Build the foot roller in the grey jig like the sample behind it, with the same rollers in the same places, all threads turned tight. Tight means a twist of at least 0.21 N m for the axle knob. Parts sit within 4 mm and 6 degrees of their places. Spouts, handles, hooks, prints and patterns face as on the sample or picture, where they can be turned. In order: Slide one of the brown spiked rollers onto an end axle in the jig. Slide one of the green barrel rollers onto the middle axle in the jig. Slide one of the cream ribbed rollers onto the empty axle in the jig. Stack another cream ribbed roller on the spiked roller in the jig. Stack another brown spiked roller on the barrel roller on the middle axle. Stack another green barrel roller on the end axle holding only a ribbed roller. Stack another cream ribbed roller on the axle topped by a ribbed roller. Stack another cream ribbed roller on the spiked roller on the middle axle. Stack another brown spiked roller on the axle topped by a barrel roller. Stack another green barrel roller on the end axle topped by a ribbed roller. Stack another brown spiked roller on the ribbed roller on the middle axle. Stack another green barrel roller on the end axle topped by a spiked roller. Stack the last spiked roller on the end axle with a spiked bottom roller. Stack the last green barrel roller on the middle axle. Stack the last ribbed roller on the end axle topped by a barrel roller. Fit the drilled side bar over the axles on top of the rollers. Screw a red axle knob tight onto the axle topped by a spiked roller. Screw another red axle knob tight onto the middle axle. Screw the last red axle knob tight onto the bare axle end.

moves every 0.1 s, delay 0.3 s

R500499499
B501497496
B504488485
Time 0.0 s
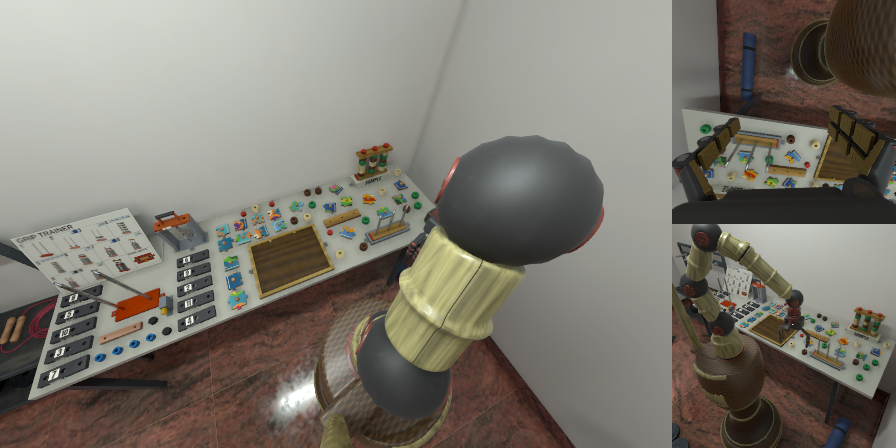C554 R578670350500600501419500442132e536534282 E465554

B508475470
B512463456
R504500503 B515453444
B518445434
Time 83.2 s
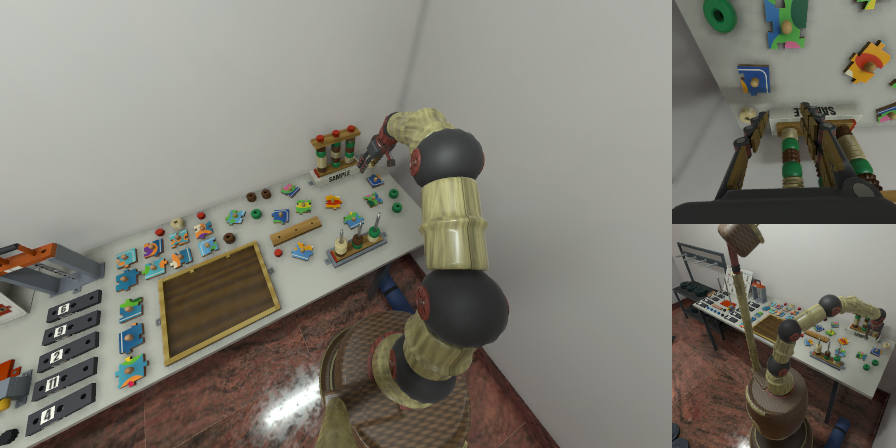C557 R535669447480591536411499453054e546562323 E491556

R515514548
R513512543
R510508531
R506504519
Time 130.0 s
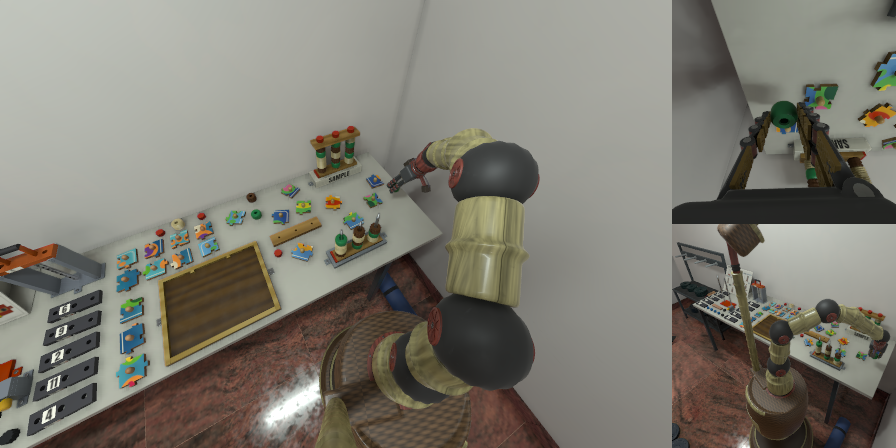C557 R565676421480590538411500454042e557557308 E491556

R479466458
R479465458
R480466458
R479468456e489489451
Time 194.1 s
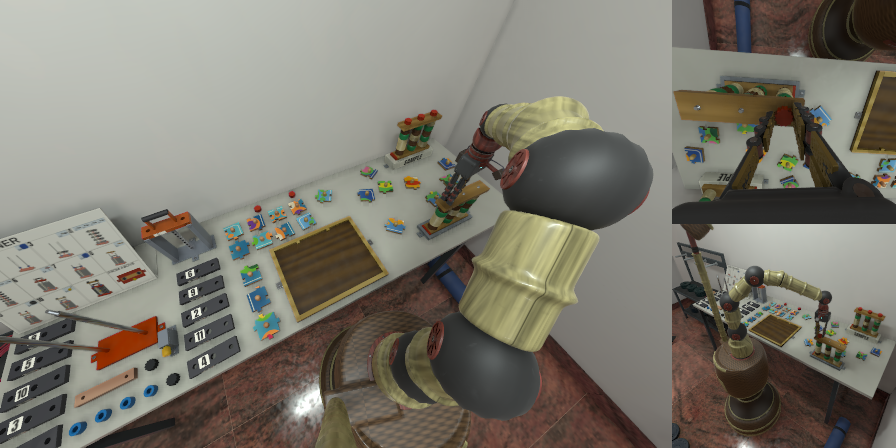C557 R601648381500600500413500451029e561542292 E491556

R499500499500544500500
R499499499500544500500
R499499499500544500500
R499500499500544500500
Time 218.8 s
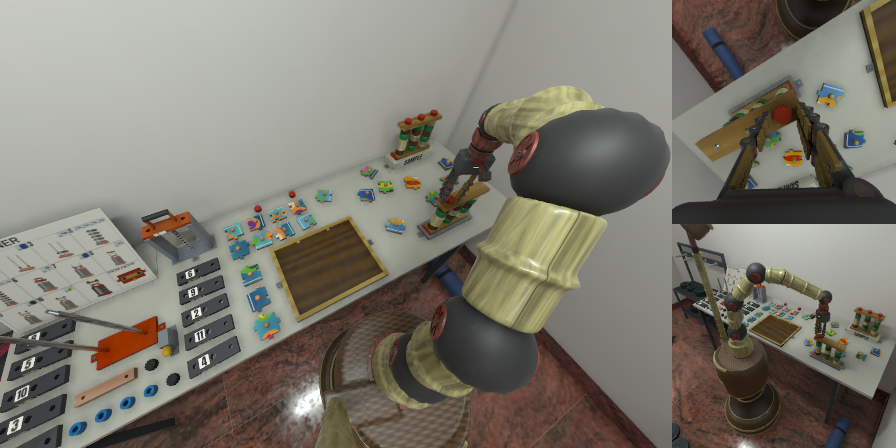C557 R601648382500600500401500489042e562538294 E491556

R500498498500444500500
R499498499500444500500
R499498499500443501500
R499498499500443501500
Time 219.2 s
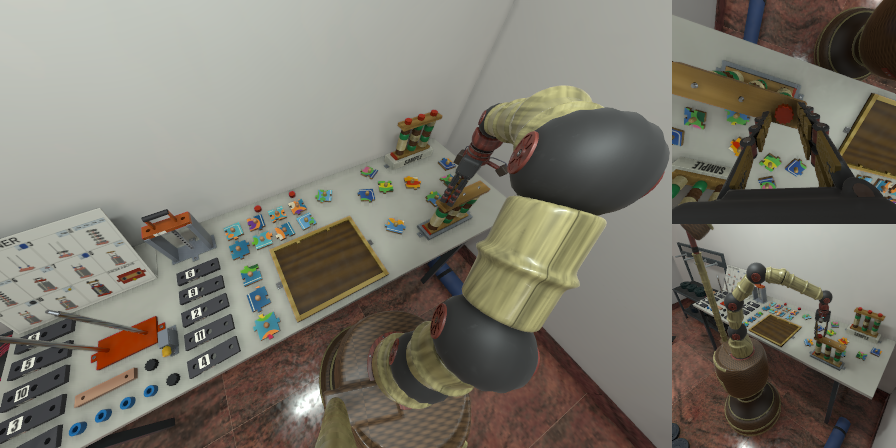C557 R601648381500600499440499420042e562538294 E491556

R500498499500443500475
R499498499500444500500
R499498499500447500500
R499498498500466500500
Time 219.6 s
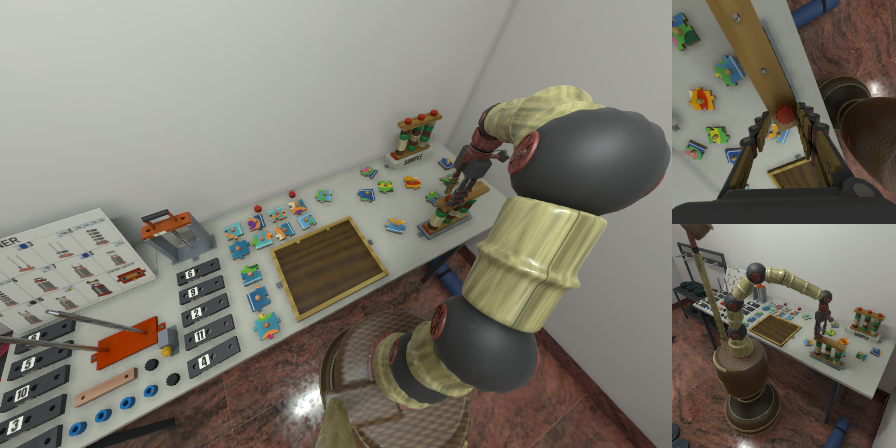C557 R601647382500600499517499401042e562538294 E491556

R499499498500487500500
hold
hold
hold
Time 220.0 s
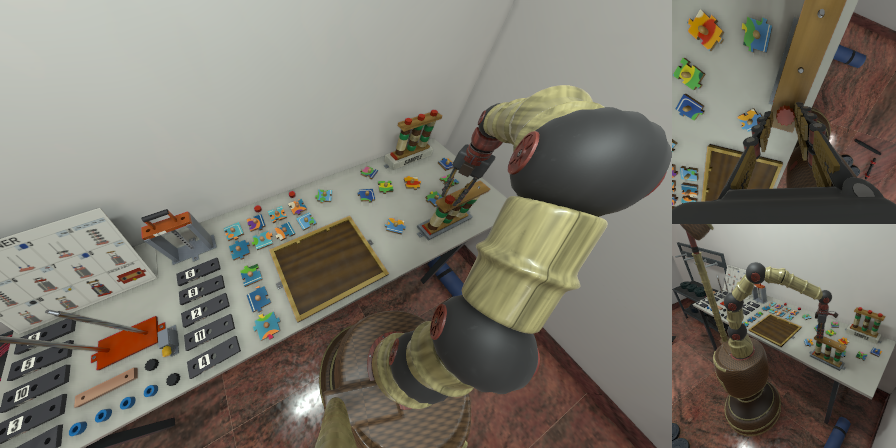C557 R601647382501600500576499435032e561538293 E491556

hold
R499499499500521500500
R499499499500542500500
R499499499500552500500
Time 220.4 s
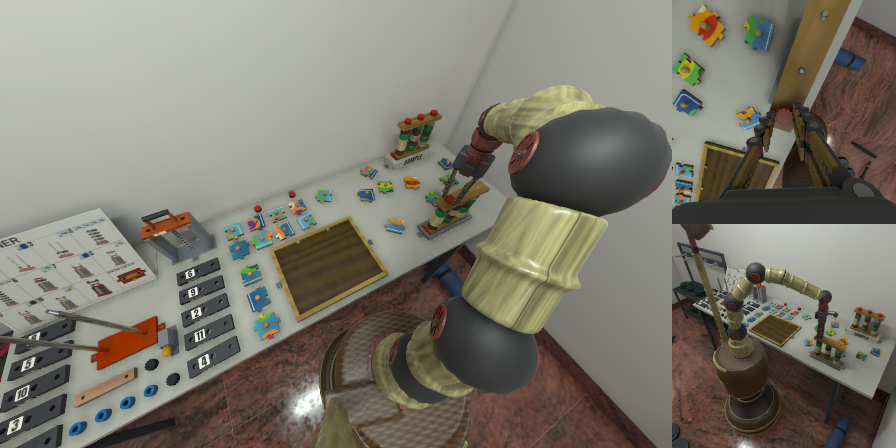C557 R601647382501600500577499436029e561538294 E491556

R498499499500552500500
R498499499500552500500
R498499499501553499500
R498499499501553499500
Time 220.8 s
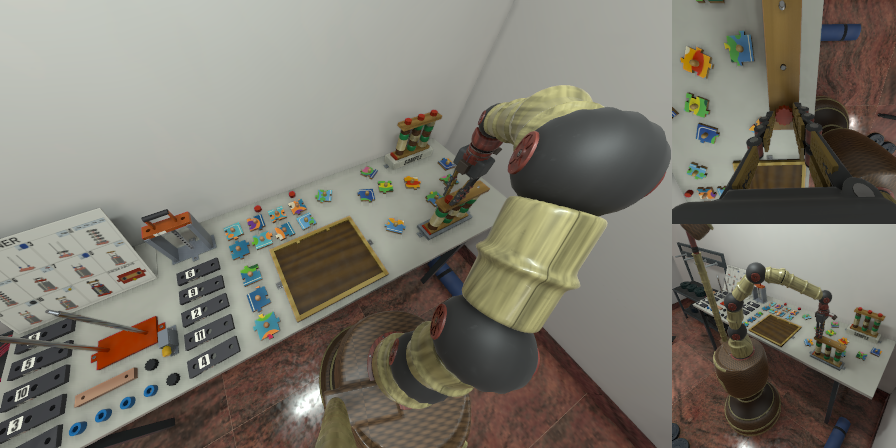C557 R601647382501600500540499408029e561538294 E491556

R498499499500552499500
R498499499501552499500
R498499499501552499500
R498499499501553499500
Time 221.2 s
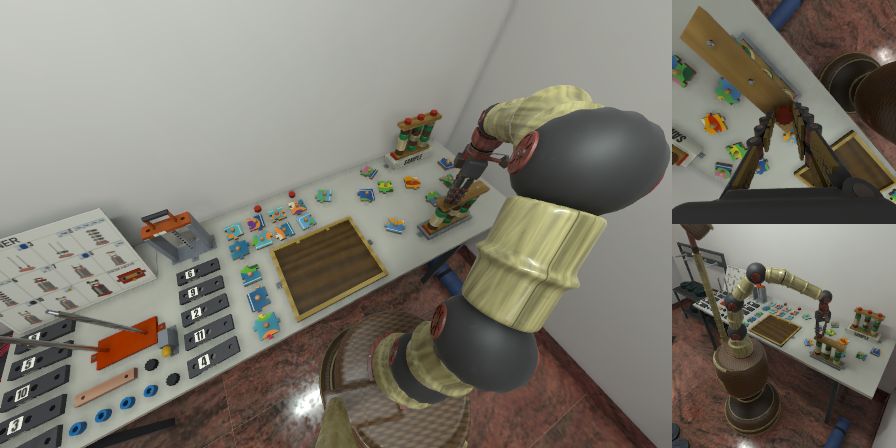C557 R601647382501600499466499406029e561538294 E491556

R498499499501553499500
R498499499501552499500
R498499499501550499500
R498499499501542499500
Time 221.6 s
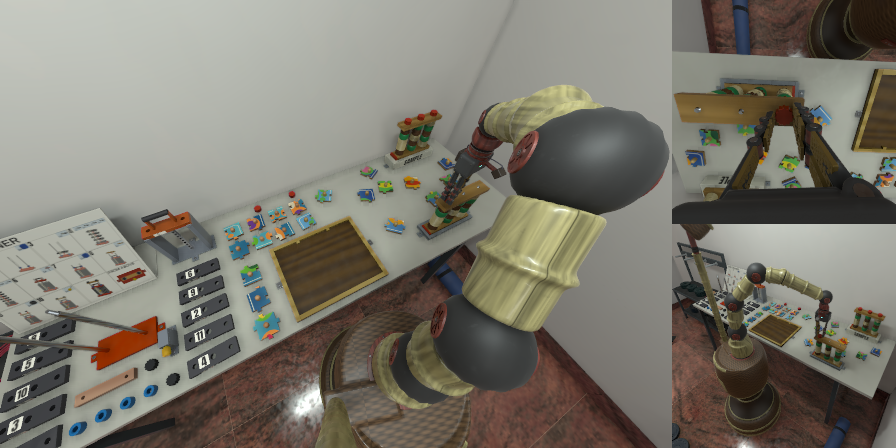C557 R601647382500600499411500455029e561538294 E491556

R498499499500533499500
R498499499500528499500
R498499499500527499500
R498499498501527499500
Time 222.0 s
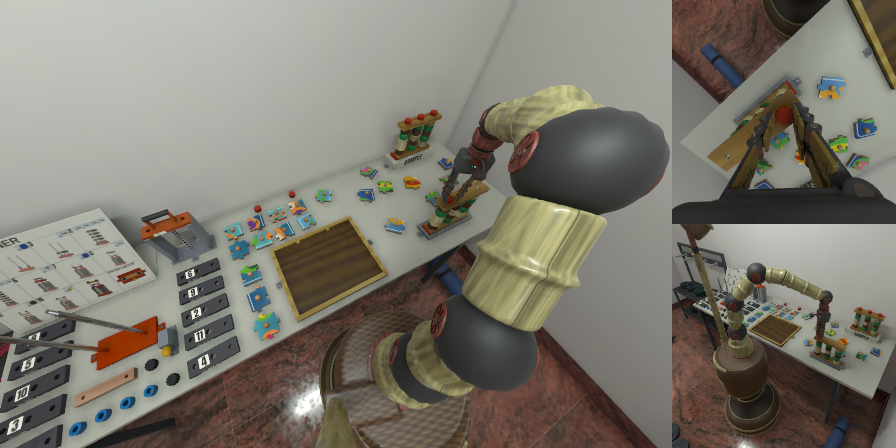C557 R601647382500600499403500523029e561538294 E491556

R498499498501527499500
R498499498500526500500
R498499499500526500500
R498499499500527500500
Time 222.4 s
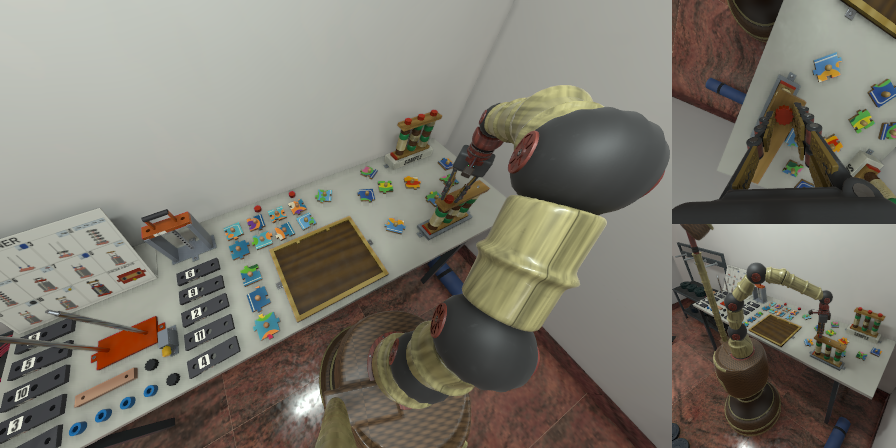C557 R601647382500600499419500559029e561538294 E491556

R498499499500527500500
R499499499500526500500
R499499499500526500500
R499499499500527500500
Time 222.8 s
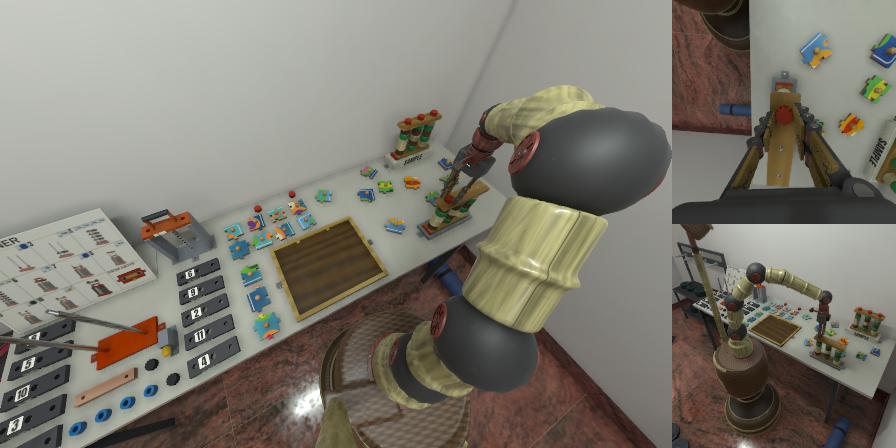C557 R601648382500600500448500585029e561538294 E491556

R499499499500527500500
R499499499500527500500
R499500499500526500500
R499500499500526500500
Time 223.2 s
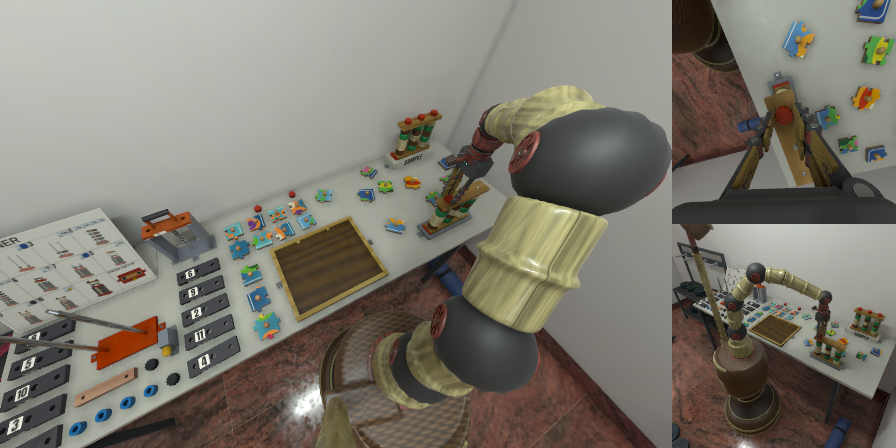C557 R601648382500600500483500599029e562538294 E491556

R499500499500527500500
R499500499500527500500
R499500499500526500500
R499500499500526500500
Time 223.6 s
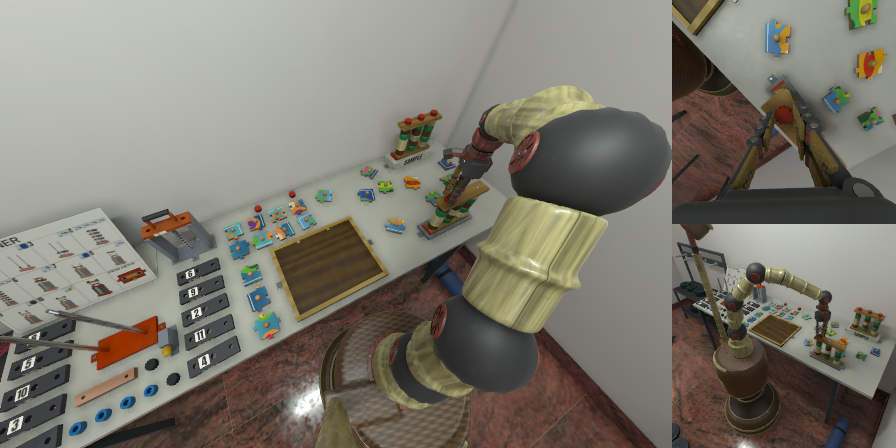C556 R601648382500600500522500598029e562538294 E491556

R499500499500527500500
R499500499500527500500
R499500499500527500500
R499500499500526500500
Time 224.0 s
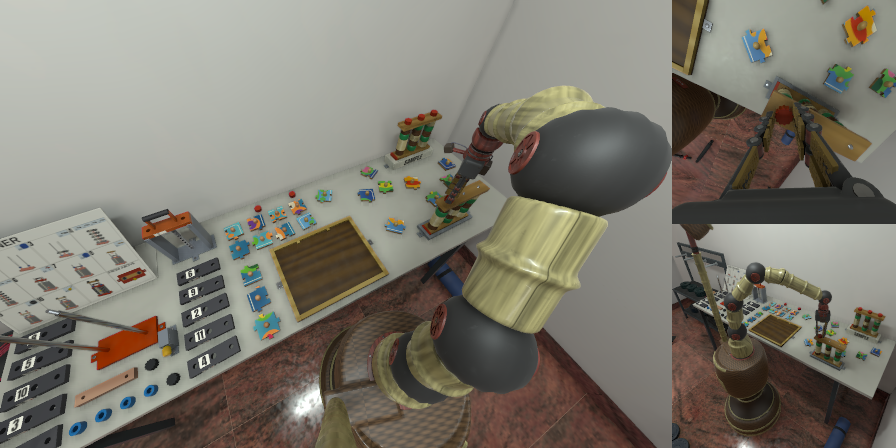C556 R601648382501600500557499582029e562538294 E491556

R499500499500526500500
R499500499500527500500
R499500499500527500500
R499500499500526500500
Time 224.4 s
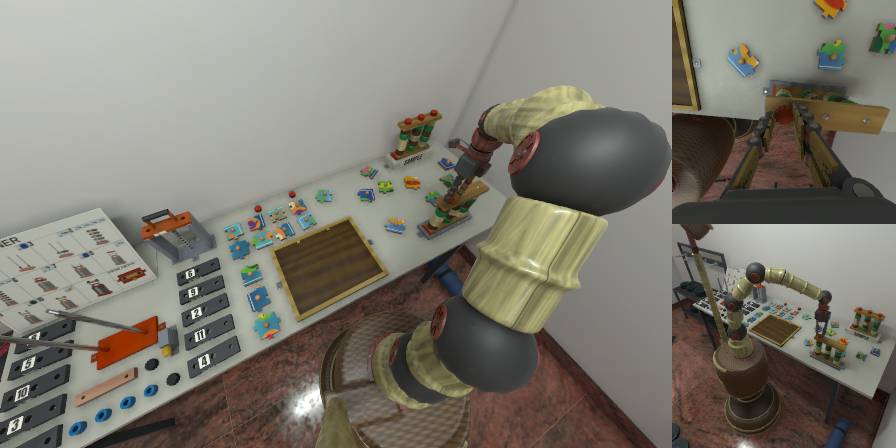C556 R601648382501600500584499555029e561538294 E491556

R499500499500526500500
R499500499500527500500
R499500499500525500500
R499498499500497500500
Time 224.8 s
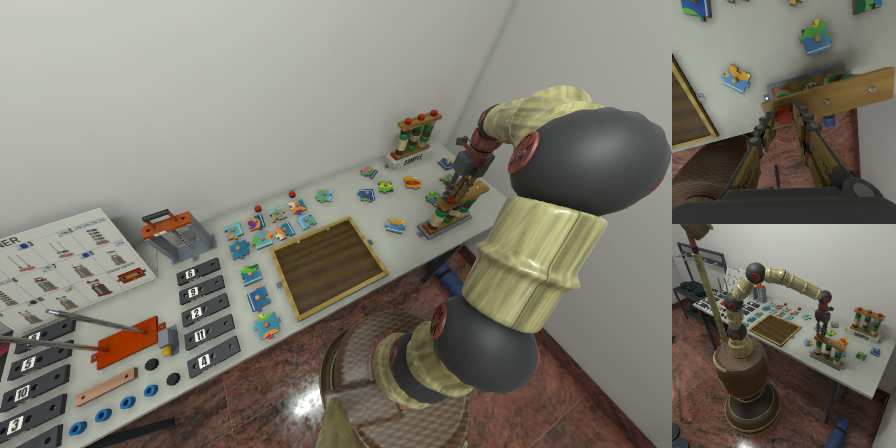C556 R601648382501600500598499519029e561538294 E491556

hold
hold
hold
hold
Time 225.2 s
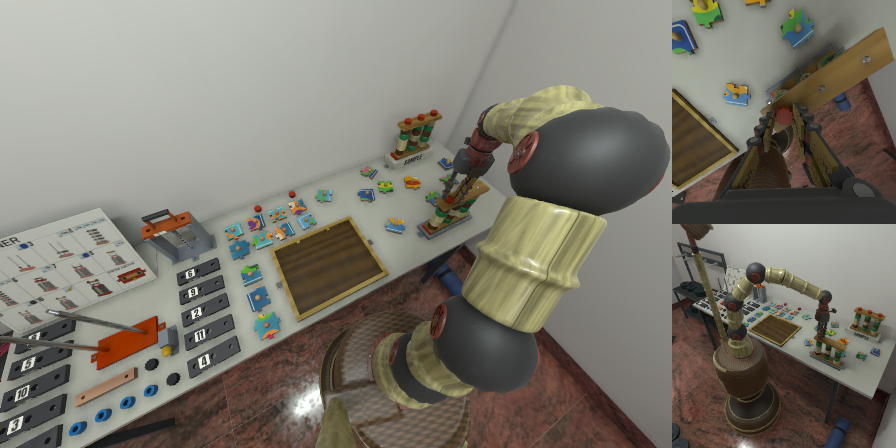C557 R601648382501600500600499496029e561538294 E491556

R499498499501510500500
R499498499501520500500
R499498499500517500500
R499498499500508500500
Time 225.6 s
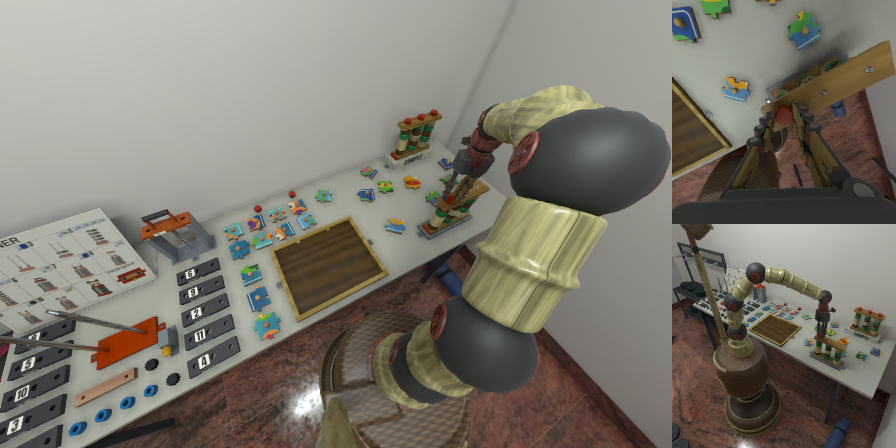C557 R601648382501600500600499501029e561538294 E491556

hold
hold
R499498499500502500517
hold
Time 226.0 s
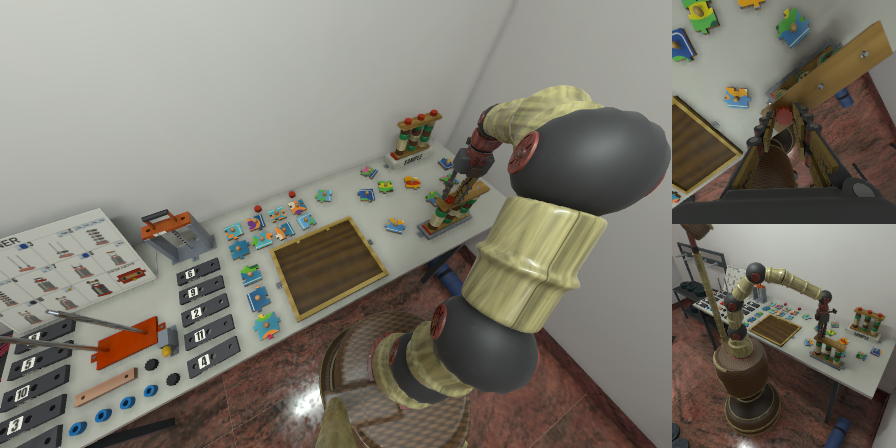C557 R601648382501600500599499484029e561538294 E491556

hold
hold
hold
hold
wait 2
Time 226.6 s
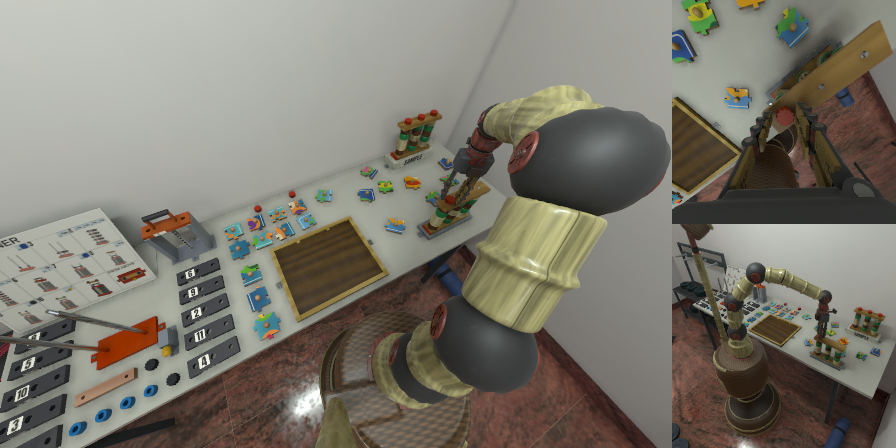C557 R601647382501600500599499483043e561538294 E491556

R494486500
R487476502
R477475506501493500500
R468484509500485500500
R459489512500481500500
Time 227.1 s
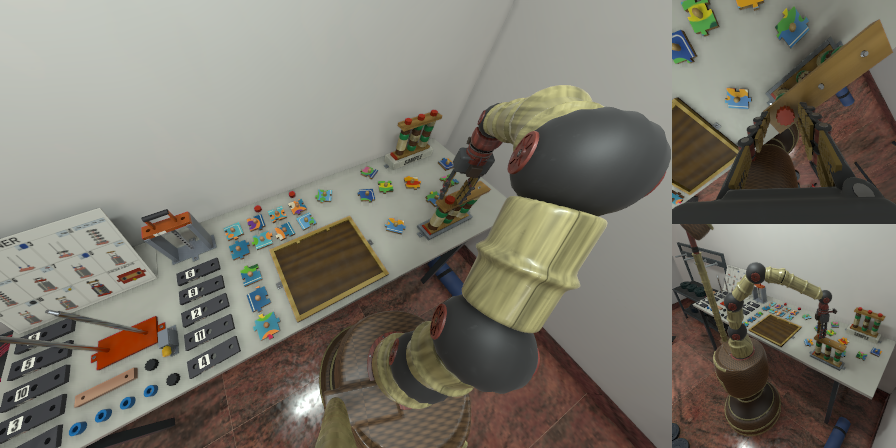C557 R600646382501600499598499483046e561537293 E491556

R452492514500481500500
R448495515500482500500
R447498515500483501500
R453501513500484501500
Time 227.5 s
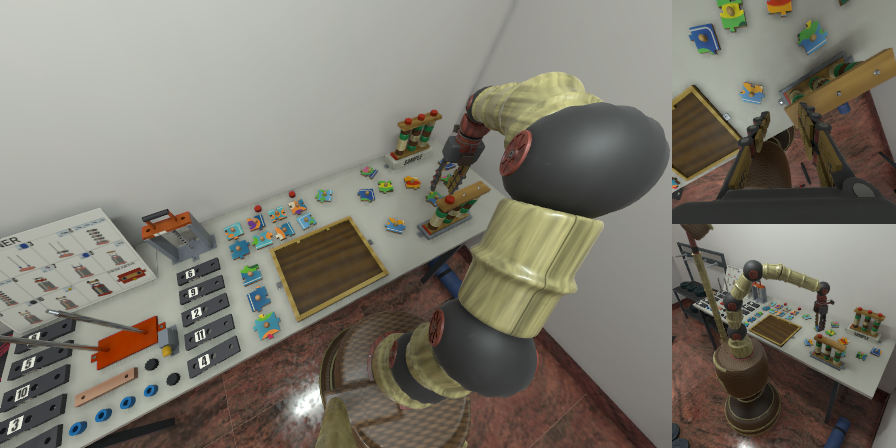C557 R588639386502600500600498500046e556536292 E491556

R460504511500484501500
R464507510500483501500
R464509510500482501500
R460512511500481501500
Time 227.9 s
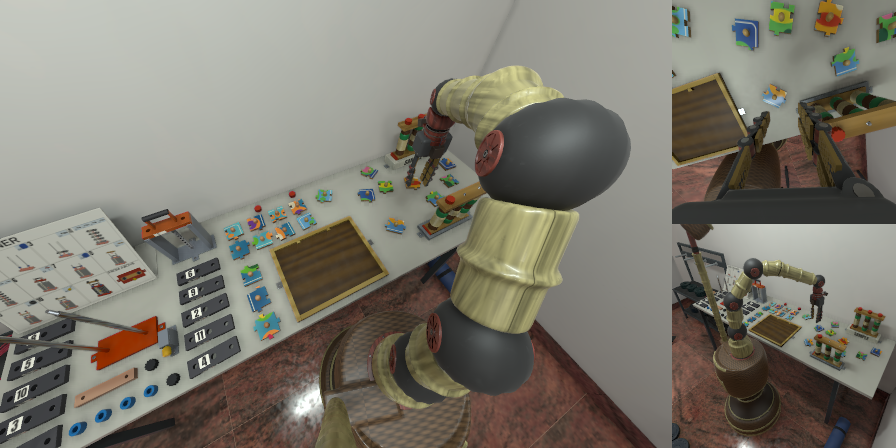C557 R568638392502600500597498524046e550536294 E491556

R456514513501481501500
R454515513501481501500
R454515513500481501500
R454515513500481501500
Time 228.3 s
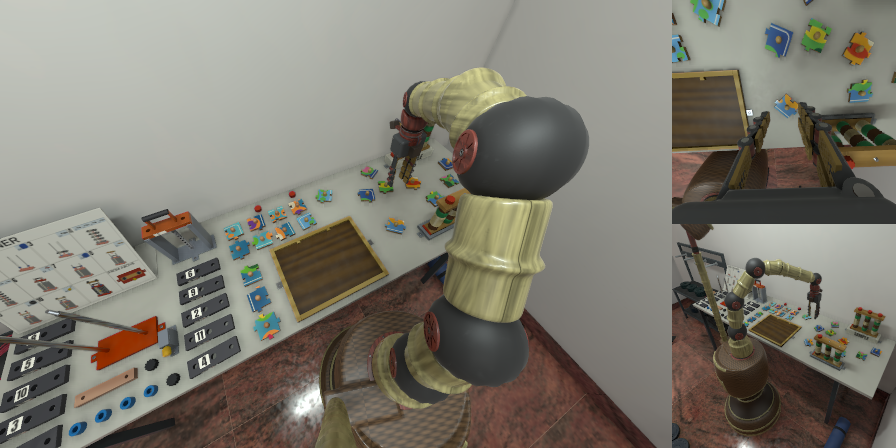C557 R552642397502600500587499549046e546538298 E491556

R455515514500481501500
R455514513500481501500
R455514513501481501500
R454515513501481501500
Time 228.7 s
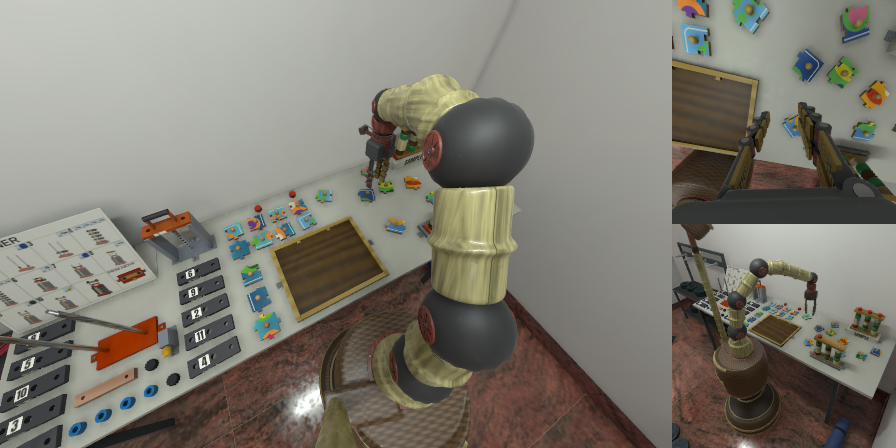C557 R533649403501600500571499571046e540541305 E491556

R455515513500480501500
R455515514500481501500
R455515514500481501500
R455515514501481501500
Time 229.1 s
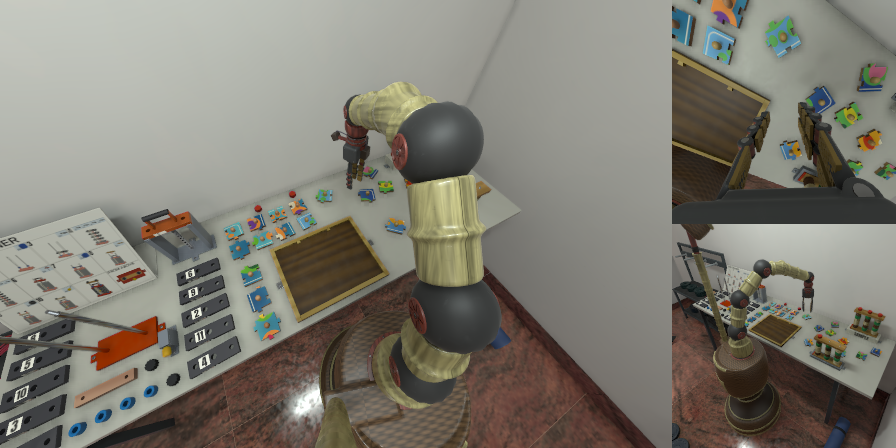C557 R514656408501600500548499587046e532547313 E491556

R456515513501481501500
R456515513500481501500
R455515513500481501500
R455515514500481502500
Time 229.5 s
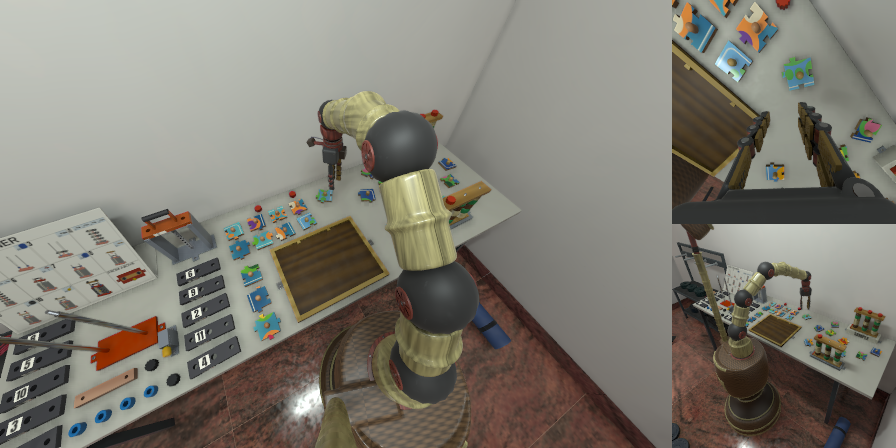C557 R494663414501600500522500598046e523555321 E491556

R456515514501481502500
R456514514501481501500
R456515513500481501500
R457514513500482501500
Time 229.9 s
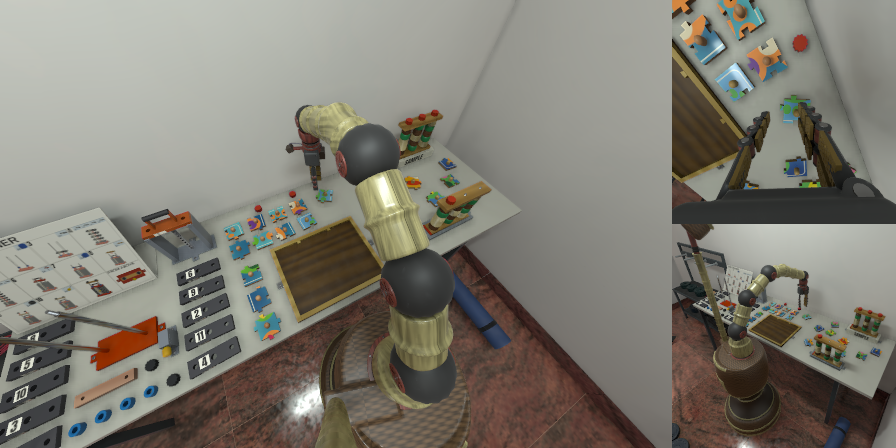C557 R475670420501600500494500600046e513565329 E491556

R462513511501484501500
R472508508501488501500
R483504505501492501500
R492501502500496501500
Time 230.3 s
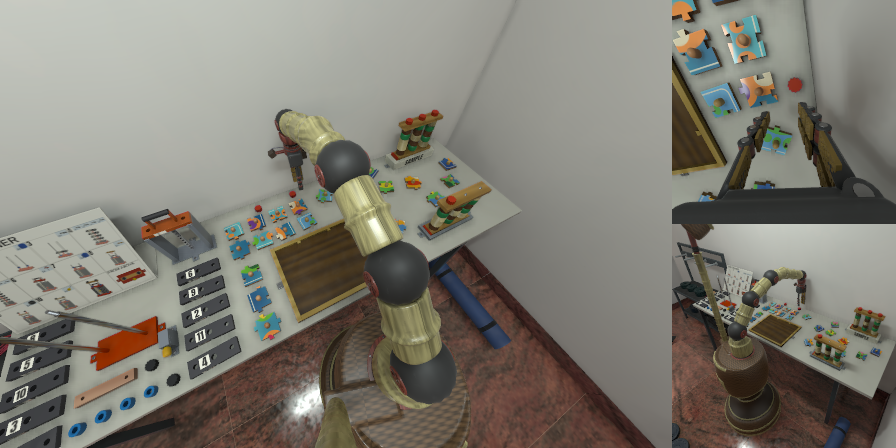C557 R457677426500600499467501595046e502578336 E491556

R496499501500498501500
R498499500
hold
hold
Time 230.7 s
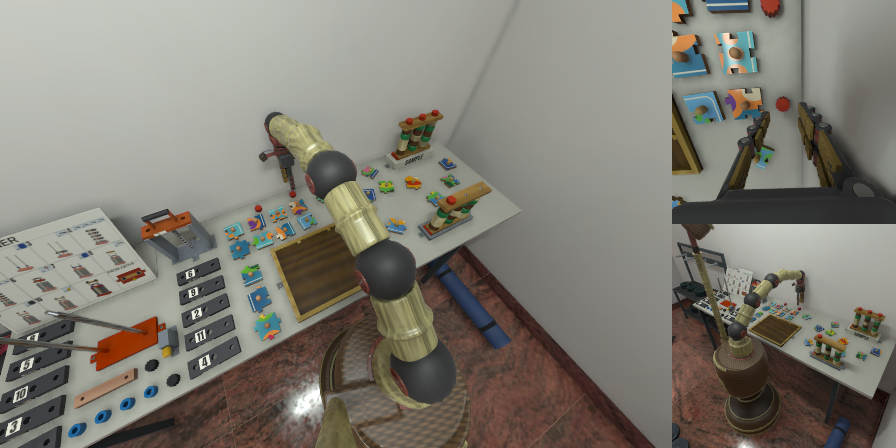C557 R448680429499600500455499589046e497585338 E491556

hold
R500509498
R500519497499500497500
R501530496
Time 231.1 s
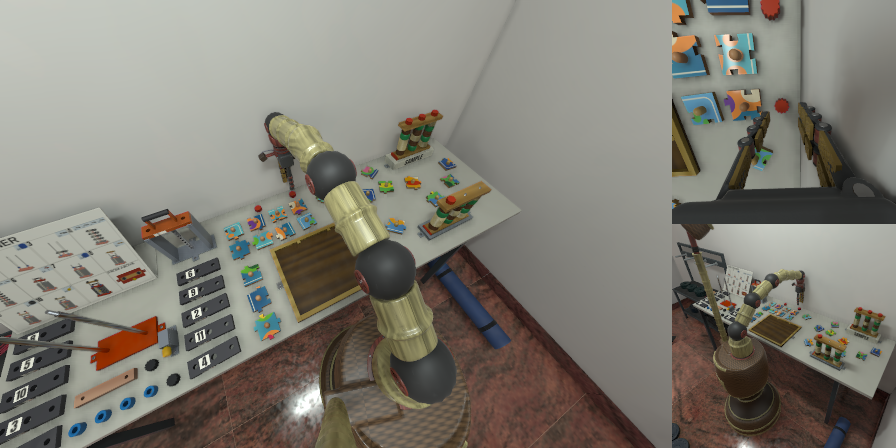C557 R447680429498600501454498589046e497586339 E491556

R501530498499500498500
R502524498
R503516497498501498476
R502508498
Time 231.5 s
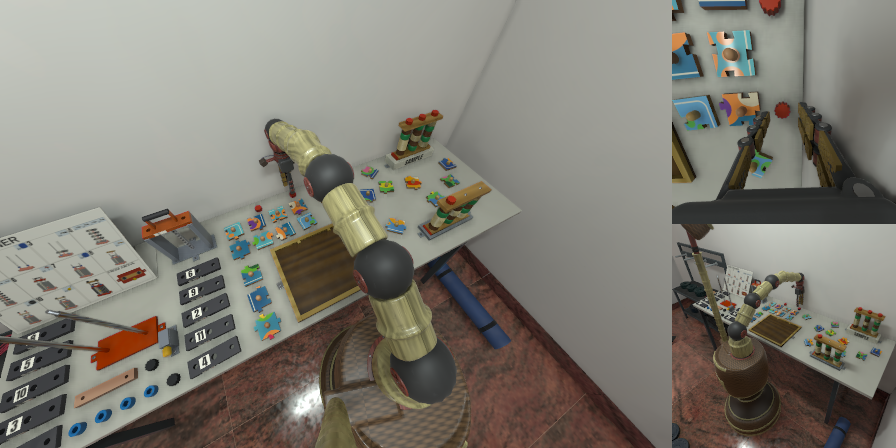C557 R446687429499600501454499589046e496589339 E491556

R501504499499500499500
hold
hold
R502498499
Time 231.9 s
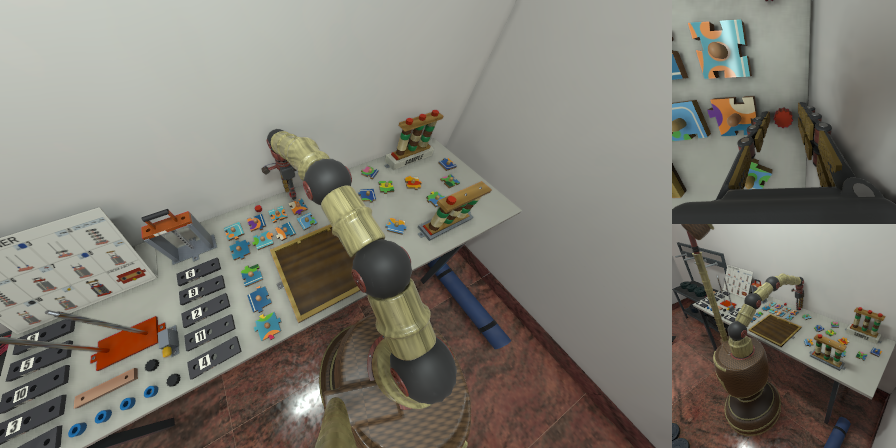C557 R447696428501600500455500589046e495593340 E491556

hold
hold
hold
hold
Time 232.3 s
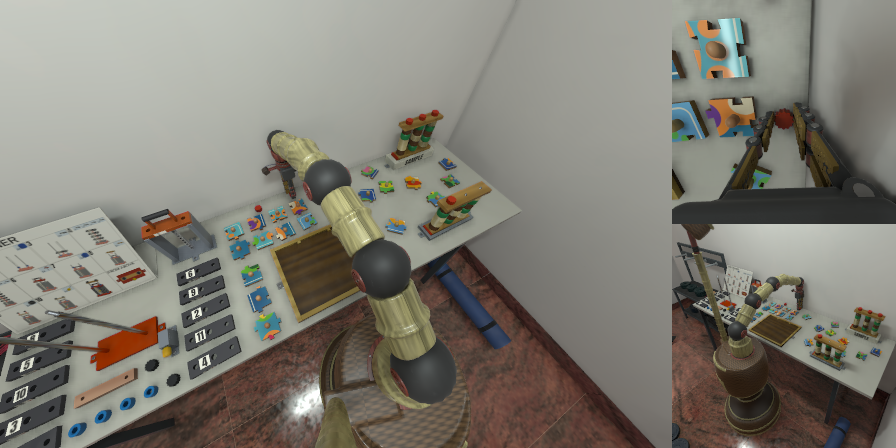C557 R447696428500600500454500589031e495593340 E491556

R502485499
R504471498
R514458497
R525457493499499500500
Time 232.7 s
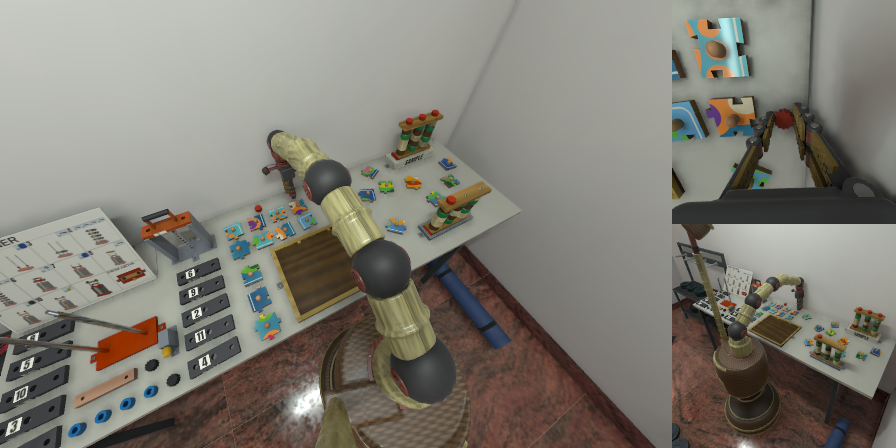C557 R447696428501600500454500589030e495593341 E491556

R528469493499493500500
R527482494499486500500
R534490492499482500500
R545487490500481500500
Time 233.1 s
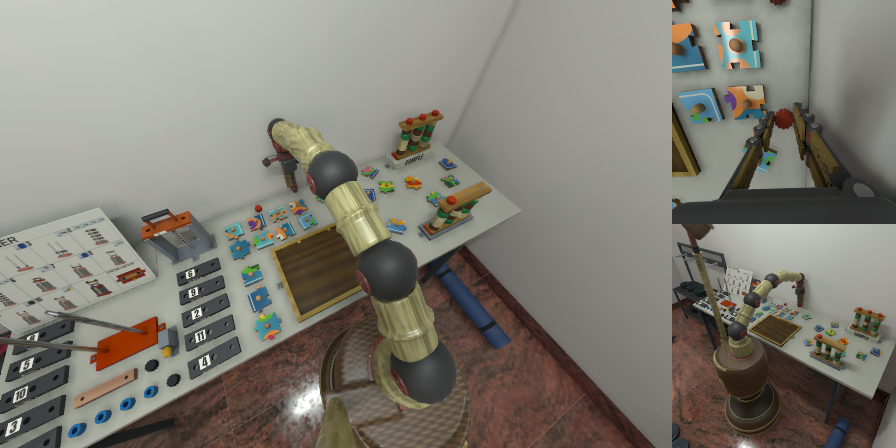C557 R452683427501600500454500589030e499583337 E491556

R553484488500481500500
R555484487500481500500
R554486487500481500500
R553486488499481499500
